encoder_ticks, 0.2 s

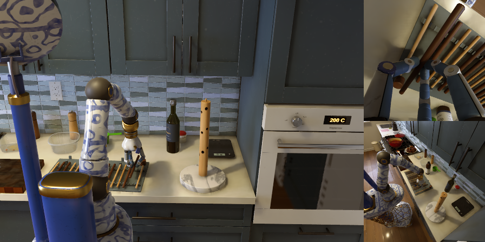R joints 2 15 -8 118 2 47 -100, 442 -60 86, 0 -2 -100, 0 100 -2, 7, tips 0 -19 147, 5 5 147, -7 5 146. Torso joints 575. Base. Camera -969 -372 906, 92 5 -38, 6 -100 1
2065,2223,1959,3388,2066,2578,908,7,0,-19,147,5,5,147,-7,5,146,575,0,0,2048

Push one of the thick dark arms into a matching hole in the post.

2096,2177,1933,3395,2043,2617,894,0,0,-12,144,-1,-1,142,-2,2,142,575,0,0,2048
